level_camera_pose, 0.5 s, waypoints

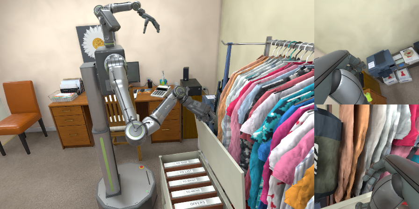R 262 527 948, 30 93 23, 83 -14 -54, 54, tips 18 20 148, 28 91 149, 7 91 149, -12 48 79, -26 46 71. L -57 29 1794, 0 100 0, -97 0 -24, 114, tips 18 13 147, 25 -124 148, 5 -124 149, -15 -125 145, -33 -123 122. Camera 1637, -2 40 92, 100 6 0
R565632487530593523583486446054t500500500i500500500m500500500r500500500l500500500 L486507698500600500403500476114t500500500i500500500m500500500r500500500l500500500

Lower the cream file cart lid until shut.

R566634487532592522582485444054t500499500r500500499
